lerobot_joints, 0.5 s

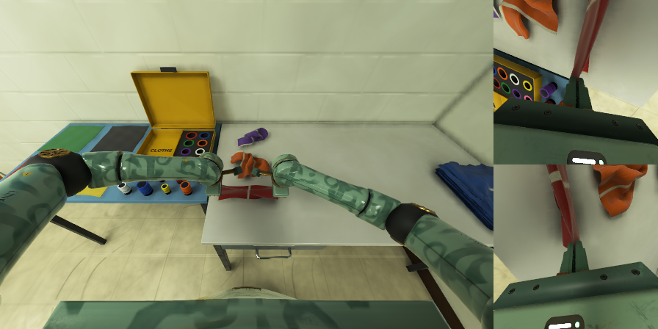R joints 47 27 -68 99 62 -101 5, 480 -113 923, 37 0 -93, 93 -1 37, 2. L joints 75 28 -103 97 70 -79 15, 486 112 923, 36 1 -93, -93 0 -36, 2. Torso joints 438. Base. Head 0 49. Camera 114 0 1473, 66 0 -75, 0 -100 0
{"right_j1.pos": 47.4, "right_j2.pos": 26.7, "right_j3.pos": -67.8, "right_j4.pos": 98.6, "right_j5.pos": 62.3, "right_j6.pos": -101.0, "right_j7.pos": 4.5, "right_grip.pos": 2, "left_j1.pos": 74.7, "left_j2.pos": 27.8, "left_j3.pos": -103.4, "left_j4.pos": 96.9, "left_j5.pos": 70.3, "left_j6.pos": -79.4, "left_j7.pos": 15.2, "left_grip.pos": 2, "t1.pos": 438.3, "forward.pos": 0.0, "left.pos": 0.0, "turn_left.pos": 0.0, "pan.pos": 0.0, "tilt.pos": 48.7}

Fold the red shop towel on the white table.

{"right_j1.pos": 40.1, "right_j2.pos": 30.0, "right_j3.pos": -72.0, "right_j4.pos": 106.8, "right_j5.pos": 45.0, "right_j6.pos": -96.6, "right_j7.pos": 10.8, "right_grip.pos": 1, "left_j1.pos": 68.6, "left_j2.pos": 29.9, "left_j3.pos": -106.5, "left_j4.pos": 105.4, "left_j5.pos": 52.3, "left_j6.pos": -83.2, "left_j7.pos": 29.3, "left_grip.pos": 1, "t1.pos": 438.3, "forward.pos": 0.0, "left.pos": 0.0, "turn_left.pos": 0.0, "pan.pos": -0.1, "tilt.pos": 48.6}
